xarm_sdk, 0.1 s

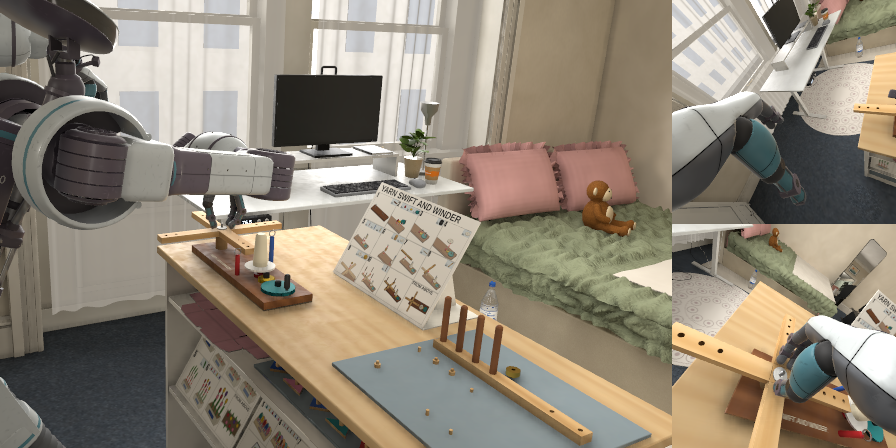R 704 279 110, 0 0 -100, 95 -32 0, 29, tips 21 33 154, 34 82 155, 9 83 155. L 454 576 382, 0 0 -100, -82 -57 0, 119, tips 21 14 152, 30 -130 154, 6 -130 154. Base. Camera -526 -1398 755, 68 67 -29, 71 -70 7
right.set_servo_cartesian([704.3, 278.7, 109.5, -179.8, 0.0, 71.5])
right.set_gripper_position(210)
right.move_thumb(21.3, 32.8, 153.6)
right.move_index(34.0, 82.3, 154.7)
right.move_middle(8.9, 82.9, 154.9)
left.set_servo_cartesian([453.6, 575.9, 381.8, 179.9, -0.1, -55.4])
left.set_gripper_position(850)
left.move_thumb(21.5, 13.7, 151.9)
left.move_index(29.9, -129.7, 153.6)
left.move_middle(5.8, -130.2, 154.5)
base.move(0.0, 0.0, 0.0)

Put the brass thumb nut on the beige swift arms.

right.set_servo_cartesian([704.7, 275.9, 116.5, -179.8, 0.0, 71.5])
right.set_gripper_position(243)
right.move_thumb(21.3, 29.8, 153.6)
right.move_index(34.0, 86.3, 154.7)
right.move_middle(8.9, 86.9, 154.9)
base.move(-0.1, 0.0, 0.0)
